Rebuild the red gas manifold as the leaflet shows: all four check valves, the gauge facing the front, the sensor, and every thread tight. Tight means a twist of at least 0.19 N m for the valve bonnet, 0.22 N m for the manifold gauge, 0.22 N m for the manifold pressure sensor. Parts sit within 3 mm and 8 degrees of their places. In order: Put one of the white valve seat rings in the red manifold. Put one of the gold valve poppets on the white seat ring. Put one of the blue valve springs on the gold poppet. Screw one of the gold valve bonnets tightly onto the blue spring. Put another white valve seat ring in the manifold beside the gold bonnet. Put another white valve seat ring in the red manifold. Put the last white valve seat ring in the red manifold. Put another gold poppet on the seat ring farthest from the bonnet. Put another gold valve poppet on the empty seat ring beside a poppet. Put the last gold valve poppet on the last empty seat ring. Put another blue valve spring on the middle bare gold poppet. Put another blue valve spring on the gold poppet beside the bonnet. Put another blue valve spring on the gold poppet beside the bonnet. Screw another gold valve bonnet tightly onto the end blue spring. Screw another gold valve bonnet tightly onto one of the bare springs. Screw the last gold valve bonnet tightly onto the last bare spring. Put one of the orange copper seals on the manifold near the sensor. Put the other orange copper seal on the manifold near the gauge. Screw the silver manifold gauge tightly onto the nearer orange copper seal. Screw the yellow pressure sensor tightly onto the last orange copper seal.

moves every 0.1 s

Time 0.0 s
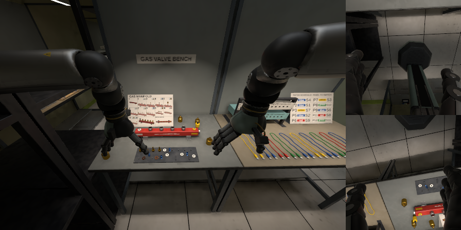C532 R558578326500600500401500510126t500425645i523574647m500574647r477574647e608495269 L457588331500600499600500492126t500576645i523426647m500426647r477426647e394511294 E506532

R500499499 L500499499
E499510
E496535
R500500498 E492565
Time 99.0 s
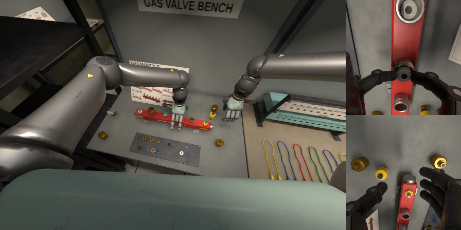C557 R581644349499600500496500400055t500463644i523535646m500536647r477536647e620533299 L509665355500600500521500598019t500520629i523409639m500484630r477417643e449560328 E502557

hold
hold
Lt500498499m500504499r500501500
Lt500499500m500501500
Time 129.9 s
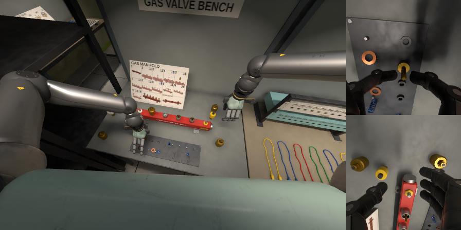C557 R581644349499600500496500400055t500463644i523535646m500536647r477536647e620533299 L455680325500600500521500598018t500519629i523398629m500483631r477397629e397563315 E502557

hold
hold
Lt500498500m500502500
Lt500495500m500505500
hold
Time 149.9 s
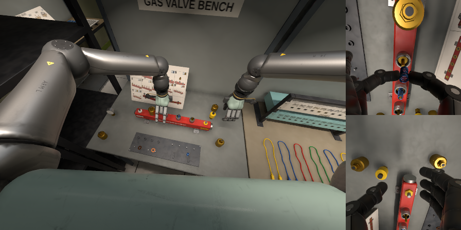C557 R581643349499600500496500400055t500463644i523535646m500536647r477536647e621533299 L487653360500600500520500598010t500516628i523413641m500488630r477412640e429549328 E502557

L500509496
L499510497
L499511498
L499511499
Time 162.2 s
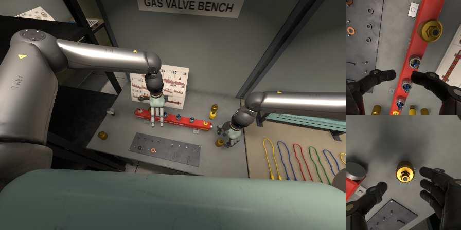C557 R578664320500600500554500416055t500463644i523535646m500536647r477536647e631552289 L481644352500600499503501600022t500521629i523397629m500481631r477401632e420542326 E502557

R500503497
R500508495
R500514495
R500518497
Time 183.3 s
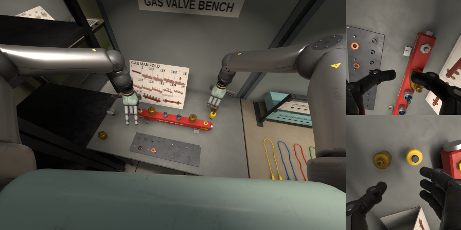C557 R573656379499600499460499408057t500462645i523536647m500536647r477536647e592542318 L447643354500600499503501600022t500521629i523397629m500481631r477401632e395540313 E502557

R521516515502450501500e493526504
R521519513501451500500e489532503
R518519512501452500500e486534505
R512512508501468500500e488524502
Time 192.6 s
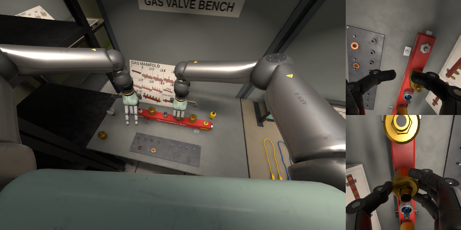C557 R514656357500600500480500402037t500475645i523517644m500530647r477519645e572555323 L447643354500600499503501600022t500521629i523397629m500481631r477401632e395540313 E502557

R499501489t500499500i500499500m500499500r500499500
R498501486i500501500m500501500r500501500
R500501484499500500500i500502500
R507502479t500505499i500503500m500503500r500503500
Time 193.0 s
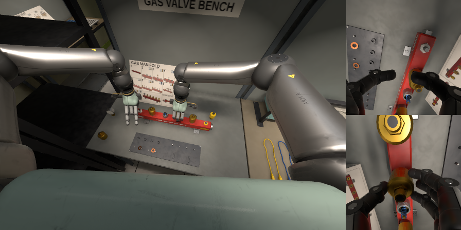C557 R513656354499600501479501402047t500465646i523517644m500529647r477519645e574555323 L447643353500600499503501600022t500521629i523397629m500481631r477401632e395540313 E502557

R514502473t500507499m500503500r500503500
R511502467t500508498i500506500m500506500r500506500e516501497
R501501464t500507498i500513502m500508500r500512501e508501498
R488500470t500503498i500516502m500510500r500514501
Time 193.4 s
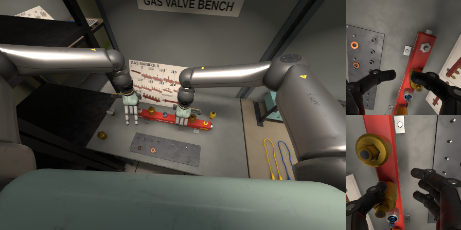C557 R517656343499600500478500402053t500464645i523524645m500535647r477526645e580555322 L447643353500600499503501600022t500521629i523397629m500481631r477401632e394540313 E502557

R481500479t500495499i500517502m500511500r500515501
R477501491t500489500i500515501m500512500r500514501
R476500503t500487501i500513501m500510500r500512501
R482500512i500508500m500506500r500508500
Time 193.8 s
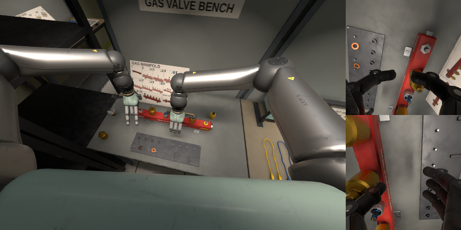C557 R508657340500600500479500402070t500461644i523543647m500548647r477543647e574558323 L447644354501600499503501600022t500521629i523397629m500481631r477401632e396541314 E502557

R489499520t500489501m500502500 L502499499
R501500525t500487500m500499500
R513500526t500486500m500498500
R524500518t500487499m500497500
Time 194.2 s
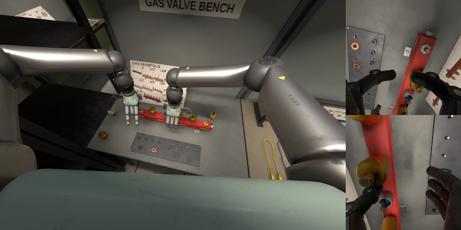C557 R506657349499600500480499402079t500453645i523547647m500550647r477547647e570557324 L448644354501600499503501600022t500521629i523397629m500481631r477401632e397541314 E502557

R531500508t500490499
R528500494t500496499
R523499485t500501500
R512498479t500506500
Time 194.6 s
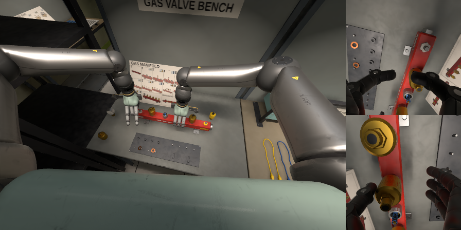C557 R516658348499600500479500402086t500444645i523547647m500548647r477547646e578557322 L447644354500600499503501600022t500521629i523397629m500481631r477401632e395541314 E502557

R502498476
R491499477t500507500e499500500
R481500480t500508501e486501503
R473499490t500508501
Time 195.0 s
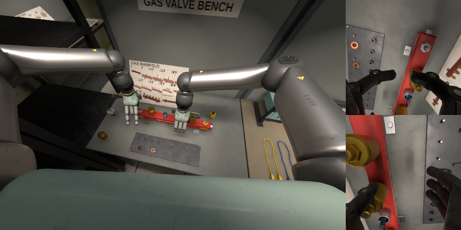C557 R515657339501600500477500403080t500449645i523547647m500548647r477547646e578556322 L447644354500600499503501600022t500521629i523397629m500481631r477401632e394541314 E502557

R467498501t500505500
R473499515
R484500523t500495500
R499501527t500492500
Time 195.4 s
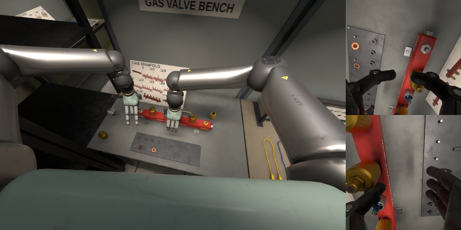C557 R505657343500600500479499402070t500460645i523547647m500548647r477547646e570557324 L448644354501600499503501600022t500521629i523397629m500481631r477401632e396541314 E502557

R512501525t500490500
R523500518t500489500
R529499509t500490500
R529499495
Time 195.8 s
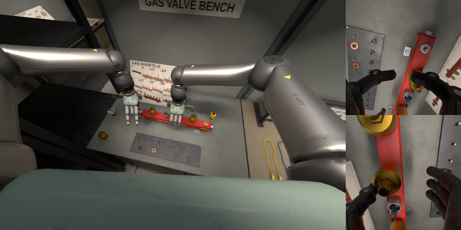C557 R512657351500600500480500402082t500448645i523547647m500548647r477547646e573556323 L448644354500600499503501600022t500521629i523397629m500481631r477401632e396541313 E502557

R523499485
R513499478t500501500
R502499475t500503500
R491499477t500504501
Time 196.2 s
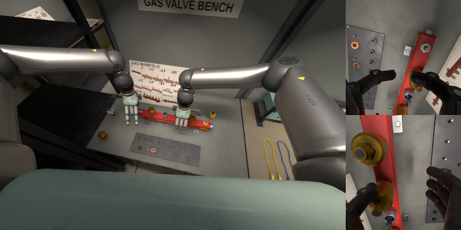C557 R517657343500600500479500402085t500445644i523547647m500548647r477547646e581557322 L447644354500600499503501600022t500521629i523397629m500481631r477401632e395541314 E502557

R481499482t500506501
R473499492t500507501e479500504
R467499502t500505500e472499505
R472499515
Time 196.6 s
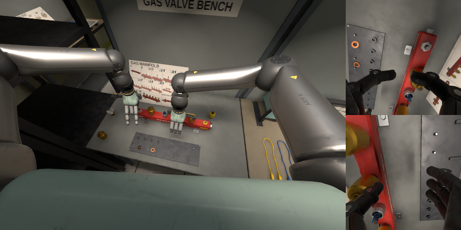C557 R509656339500600500478500403072t500457645i523547647m500548647r477547646e573556324 L447643354500600499503501600022t500521629i523397629m500481631r477401632e394540315 E502557

R482500524t500495500
R498500528t500492500
R512500526t500490500
R523500518t500489500
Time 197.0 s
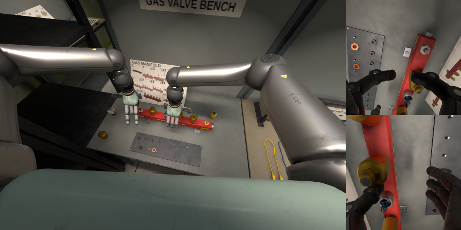C557 R507656349500600500480499402074t500456645i523547647m500547647r477547646e570556324 L448643354501600499503501600022t500521629i523397629m500481631r477401632e397540314 E503557

R527499510t500491500
R522500511
R510500515
R503499513t500503500
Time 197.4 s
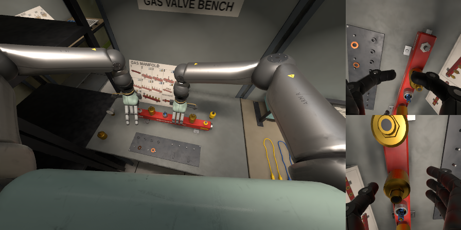C557 R513656355499600500479499402083t500447645i523547647m500547647r477547646e572555324 L447643354500600499503501600022t500521629i523397629m500481631r477401632e394540314 E502557

R501499508t500504500
R501500504
hold
R502499499
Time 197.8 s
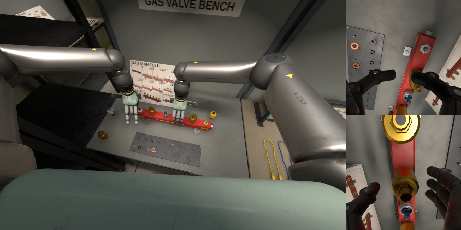C557 R514656357500600499479499402080t500450645i523547647m500547647r477547646e572555323 L447643354501600499503501600022t500521629i523397629m500481631r477401632e395540313 E502557

Rt500501500
hold
hold
R500500496
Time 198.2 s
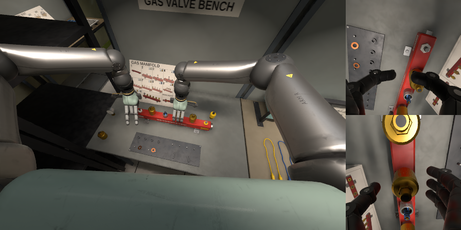C557 R514656357500600500479500402079t500451645i523547647m500547647r477547646e572555324 L447643354500600499503501600022t500521629i523397629m500481631r477401632e395540314 E502557

R501500491
R507499480
R513499469
R511499467
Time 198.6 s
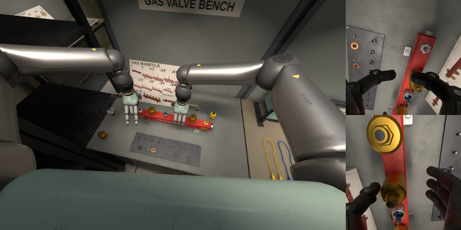C557 R517656349500600500479500402080t500450645i523547647m500547647r477547646e578555322 L448643354501600499503501600022t500521629i523397629m500481631r477401632e395540313 E502557

R504499471
R492499475t500504500e498501500
R482499480t500505500e489500502
R474498489t500506500
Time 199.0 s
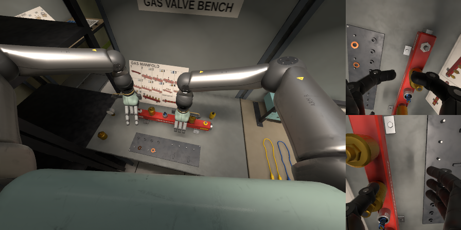C557 R515657339500600500478500403080t500450645i523547647m500547647r477547646e579556322 L447643354500600499503501600022t500521629i523397629m500481631r477401632e394541314 E502557

R469498500
R474499513
R482500521t500496500
R495500525t500493500
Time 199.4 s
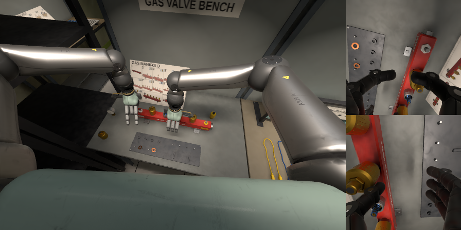C557 R505657343500600499479499402071t500459645i523547647m500547647r477547646e570557324 L448643354501600499503501600022t500521629i523397629m500481631r477401632e396540314 E502557

R507500526t500490500
R520500521t500489500
R528499513t500488500
R532499500t500493500
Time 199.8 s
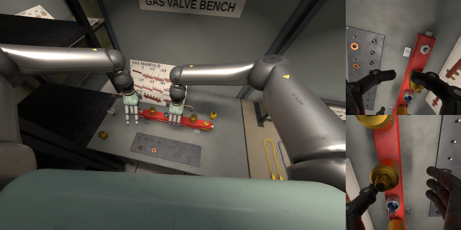C557 R511657351500600500480500402082t500448645i523547647m500547647r477547646e573556323 L448644354501600499503501600022t500521629i523397629m500481631r477401632e397540313 E502557

R525499493
R511499504t500501500
R497499519t500504500
R492500520t500505500
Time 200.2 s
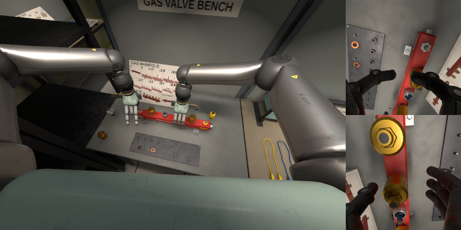C557 R515657354499600500479500402083t500447645i523547647m500547647r477547646e574556324 L447643354500600499503501600022t500521629i523397629m500481631r477401632e394540314 E502557

R495500512
R499499505
hold
hold
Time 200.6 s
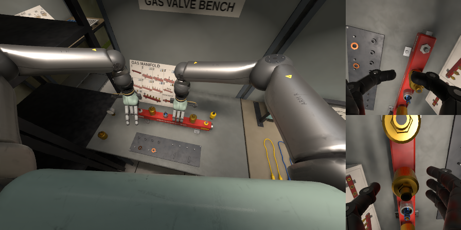C557 R514657357500600499479499402079t500451645i523547647m500547647r477547646e573556323 L448643354501600499503501600022t500521629i523397629m500481631r477401632e395540313 E502557

hold
hold
hold
R500500499
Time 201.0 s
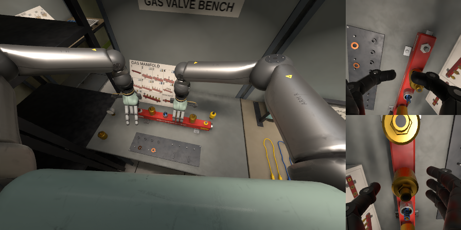C557 R514657357500600500479500402079t500451645i523547647m500547647r477547646e572556323 L447643354500600499503501600022t500521629i523397629m500481631r477401632e395540314 E502557

R501500499500496500500t500501500i500498500m500498500r500498500
R501500498500476500500t500505500i500495500m500495500r500495500e495493500
R500500498501454501500t500508500i500492500m500492500r500491500
R499499498501445501500t500511500i500490500m500490500r500489500
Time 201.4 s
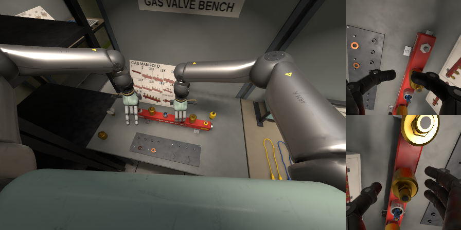C557 R514657357500600500515500401071t500454645i523542647m500543647r477543646e571553324 L447643354500600499503501600022t500521629i523397629m500481631r477401632e395540314 E502557

R499499498501443501500t500509500i500489500m500489500r500489500e490482501
R499499498501442501500t500510500i500488500m500488500r500489500
R500500498501448500500t500511500i500488500m500488500r500488500
R501500498500467500500t500512500i500488500m500488500r500488500
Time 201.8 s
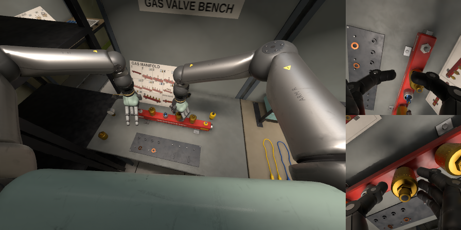C557 R513659357500600500584500446047t500465645i523529647m500530647r477529647e567547324 L447645354500600499503501600022t500521629i523397629m500481631r477401632e395541314 E502557

R501498499500488500500t500512500i500495500m500500499r500495500
Rt500505500i500495500m500501499r500495500
R501499499500505500500t500505498i500498499m500493498r500498499
R502499499500524500500t500515495i500492498m500485497r500492498
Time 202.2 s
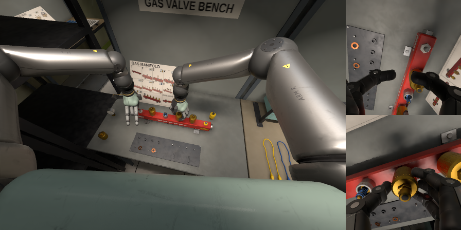C557 R513658357500600500588500453042t500472645i523522647m500531647r477522646e566546324 L447645354500600499503501600022t500521629i523397629m500481631r477401632e396541314 E502557

R503499500500543500500t500526489i500487495m500479495r500488496
R503499500500552500500t500521492i500490497m500482496r500491497
R503499500500554500500i500493498r500495498
R503498500499554500500t500523491i500492497m500481495r500494498
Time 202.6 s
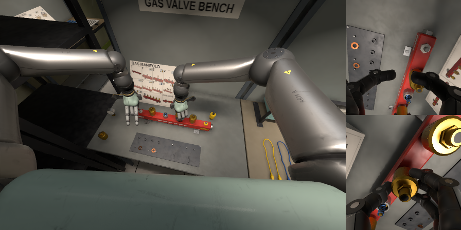C557 R513658357499600500534500406038t500474644i523518645m500530647r477518645e570553324 L448645354501600499503501600022t500521629i523397629m500481631r477401632e396541314 E502557

R503498499499553500500t500525489i500490496m500479494r500492497
R503498499500554499500t500526489m500478494r500491497e503512499
R503498498500554499500t500528488i500488496m500476493r500489496e500502500
R503498498499553499500e500500499
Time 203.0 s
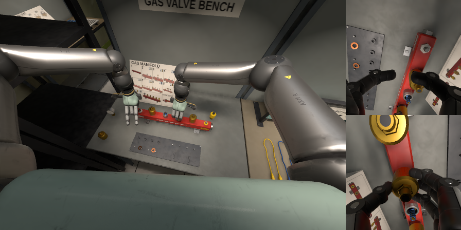C557 R514657357499600500456500410038t500475644i523518645m500530647r477517645e572556323 L447644354501600499503501600022t500521629i523397629m500481631r477401632e395540313 E502557

R503498498499554500500e500500500
R503498497500555500500e500502501
R503498497500554499500e499499500
R502498497499553499500e499499499
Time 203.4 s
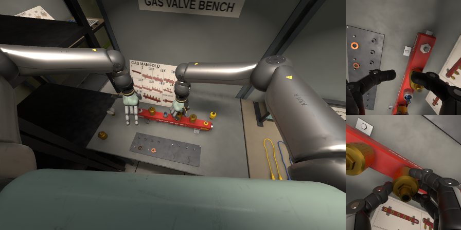C557 R514658357499600500404499472037t500475644i523518645m500530647r477517645e573556323 L447644354501600499503501600022t500521629i523397629m500481631r477401632e395540313 E502557

R502498497499553499500e499500499
R502497497499554500500e498497501
R501497497499554500500
R501498497499553499500e499501499
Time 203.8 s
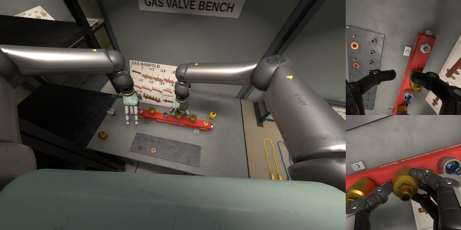C557 R514658356499600500414499550037t500475644i523518646m500530647r477517645e574557323 L448644354501600499503501600022t500521629i523397629m500481631r477401632e395541313 E502557

R501497497499554499500e496499501
R500497497499554499500e497498500
R500497498499552499500
R500497498500540499500
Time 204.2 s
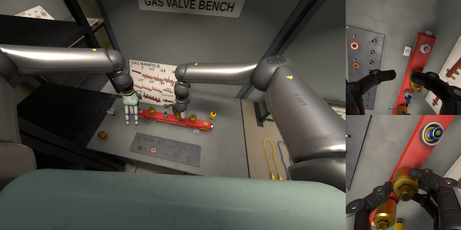C557 R514658356500600500476500597037t500475644i523518645m500530647r477517645e573557323 L447643354501600499503501600022t500521629i523397629m500481631r477401632e395540313 E502557

R501497499500529500500e500505499
R501497499499515500500
hold
R503497499500502500500i500493497m500475493r500487496
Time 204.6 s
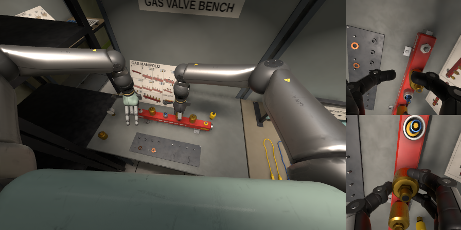C557 R514658356500600500501500600037t500475644i523515645m500530647r477519645e573559323 L448644354501600499503501600022t500521629i523397629m500481631r477401632e395541313 E502557

hold
hold
Rt500521492i500494498m500481495r500490497 L488498499501484500500
Rt500507498i500498499m500493499r500496499 L474499500500467500500
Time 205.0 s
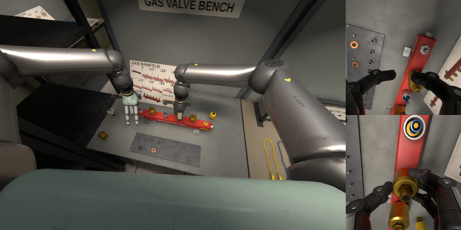C557 R513658356499600500500500600038t500475644i523515645m500530647r477519645e573559323 L445644354500600500493500600022t500521629i523397629m500481631r477401632e393541312 E502557

Rt500499500i500501500m500501500r500501500 L467499500500461500500
L468499500500462500500
R503496499i500501500 L481499499500476500500e492501493
R503491499t500500499i500501500m500501500r500501500 L495499499
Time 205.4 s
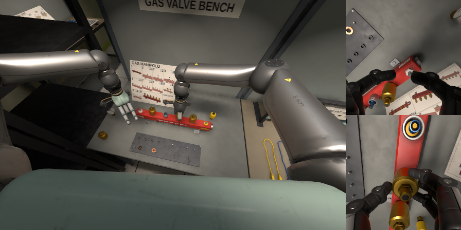C557 R514657356500600500502500600042t500473644i523517646m500532647r477521646e574559323 L433644354501600500446501584022t500521629i523397629m500481631r477401632e387543306 E502557

R504478499t500498500i500503500m500502500r500502500e500485502 L502498499500499501500
R504466499500497500500t500493500i500509499m500506499r500509500e501472502
R505467497500483500500t500489501i500517500m500508500r500514501e501468500
R508475496500467500500t500492501m500505500e504463498
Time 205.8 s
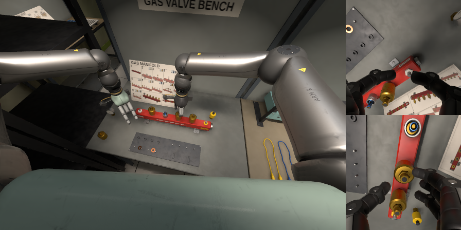C557 R515645356500600500491500600052t500467644i523526646m500537647r477529646e575548323 L432643354500600499445500584022t500521629i523397629m500481631r477401632e386542307 E502557

R514482496500456500500i500509501m500502500e506468497
R520488496500450500500m500499500e513474495
R524492496500447501500m500498500 L502499500
R525495496500448501500i500501500m500497500
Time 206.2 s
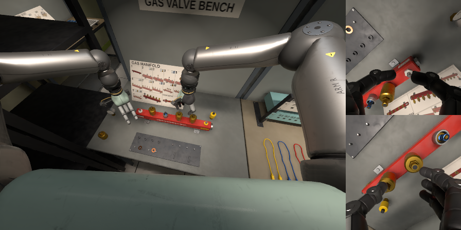C557 R523640355500600500427500568058t500463645i523535647m500538647r477535647e581536321 L433644354500600499445501584022t500521629i523397629m500481631r477401632e386543307 E502557

R524496496500447501500
R523498495501448500500
R523499495501447500500
R523500495500447500500
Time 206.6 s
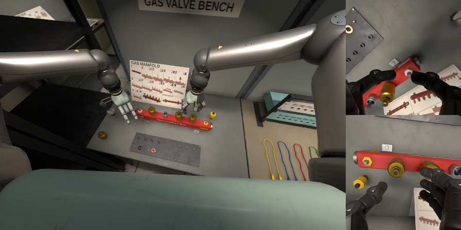C557 R532639353499600500400499495056t500463645i523536647m500536647r477536647e587530318 L432644354500600499445500584022t500521629i523397629m500481631r477401632e386543307 E502557

R524502496500447500500
R524503496501447501500e514497494
R524504496501447501500e516502494
R523505495501447500500e517508495
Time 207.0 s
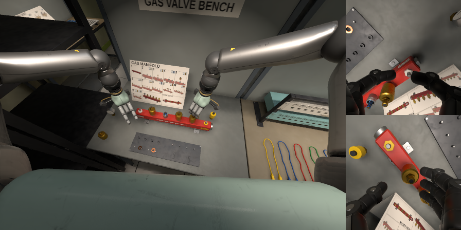C557 R542640352499600500434499425056t500463645i523536647m500536647r477536647e594528315 L432644354500600499445500584022t500521629i523397629m500481631r477401632e386543307 E502557

R522506496501447500500e516507495
R521507496500450500500e514509496
R513505497500469500500e508508498
Re502504500
